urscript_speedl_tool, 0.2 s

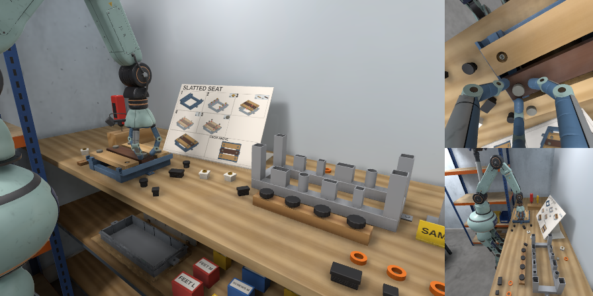R -267 284 852, 0 100 -1, 8 1 100, 38, tips 0 -27 147, 23 13 147, -23 14 146. Base. Camera 354, 0 30 95, 100 2 0

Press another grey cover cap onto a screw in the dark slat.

speedl(in_tool([0.000, 0.001, 0.005, 0.00, 0.00, 0.00]), a=5)
rq_move(188)
set_thumb([0.000, 0.000, 0.000])
set_index([0.000, 0.000, 0.000])
set_middle([0.000, 0.000, 0.000])
set_base([0.000, 0.000, 0.00])
